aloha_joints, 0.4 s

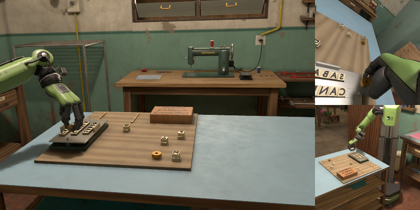R joints -13 38 124 -100 75, 359 -389 89, -5 -3 -100, 44 -90 1, 20, tips 15 29 124, 24 64 125, 6 64 125, -10 42 56. Torso joints 783. Base. Camera 149 -1314 407, 48 84 -27, 86 -50 -3
[-0.224, 0.661, 2.159, -1.747, 1.310, 0.21, 0.015, 0.029, 0.124, 0.024, 0.064, 0.125, 0.006, 0.064, 0.125, -0.010, 0.042, 0.056, 0.783, 0.000, 0.000, 0.000]

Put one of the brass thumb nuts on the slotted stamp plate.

[-0.320, 0.667, 2.180, -1.616, 1.261, 0.06, 0.016, 0.046, 0.119, 0.023, 0.055, 0.122, 0.006, 0.057, 0.122, -0.010, 0.042, 0.057, 0.783, 0.000, 0.000, 0.001]
